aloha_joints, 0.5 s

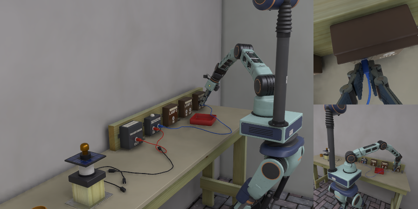R joints 45 63 8 58 20 42 -61, 655 -416 69, 47 5 -88, 10 -100 0, 13. Torso joints 374. Base. Camera -609 1681 704, 61 -75 -26, -78 -62 -3
[0.781, 1.100, 0.138, 1.006, 0.353, 0.738, -1.060, 0.09, 0.374, 0.000, 0.000, 0.000]

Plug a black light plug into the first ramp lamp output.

[0.781, 1.099, 0.138, 1.007, 0.353, 0.737, -1.060, 0.30, 0.375, 0.000, 0.000, 0.000]
